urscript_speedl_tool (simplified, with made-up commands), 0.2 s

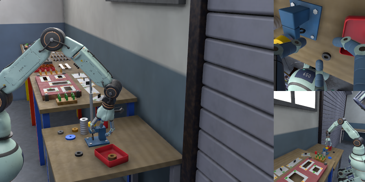R -180 646 1434, -28 93 22, 3 24 -97, 59, tips 0 -38 147, 33 19 147, -32 19 147. Base. Camera 753, 0 29 96, 100 0 0

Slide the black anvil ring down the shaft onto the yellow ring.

speedl(in_tool([-0.057, 0.063, 0.016, -0.14, 0.13, -0.70]), a=5)
rq_move(149)
set_thumb([0.000, 0.000, 0.000])
set_index([0.000, 0.000, 0.000])
set_middle([0.000, 0.000, 0.000])
set_base([0.000, 0.000, 0.00])
